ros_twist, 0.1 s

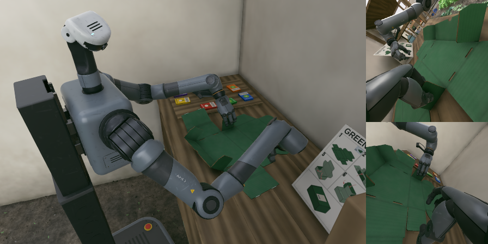R 609 -273 891, 9 18 -98, 46 86 20, 33, tips 17 13 110, 27 80 112, 6 44 75, -13 40 67. L 638 10 867, 24 -11 -97, 26 96 -5, 0, tips 18 -36 124, 24 -51 125, 6 -50 123, -13 -52 120. Base. Camera -70 -776 1613, 41 71 -57, 84 -53 -6

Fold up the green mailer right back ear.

right_twist: {linear: {x: 0.000, y: 0.000, z: 0.000}, angular: {x: 0.00, y: 0.00, z: 0.00}}
right_gripper: {position: 0.033}
right_thumb: {thumb_x: 0.000, thumb_y: 0.000, thumb_z: 0.000}
right_index: {index_x: 0.000, index_y: 0.000, index_z: 0.000}
right_middle: {middle_x: 0.000, middle_y: 0.000, middle_z: 0.000}
right_ring: {ring_x: 0.000, ring_y: 0.000, ring_z: 0.000}
left_twist: {linear: {x: 0.000, y: 0.000, z: 0.000}, angular: {x: 0.00, y: 0.00, z: 0.00}}
left_gripper: {position: 0.001}
left_thumb: {thumb_x: 0.000, thumb_y: 0.000, thumb_z: 0.000}
left_index: {index_x: 0.000, index_y: 0.000, index_z: 0.000}
left_middle: {middle_x: 0.000, middle_y: 0.000, middle_z: 0.000}
left_ring: {ring_x: 0.000, ring_y: 0.000, ring_z: 0.000}
cmd_vel: {linear: {x: 0.000, y: 0.000}, angular: {z: 0.00}}
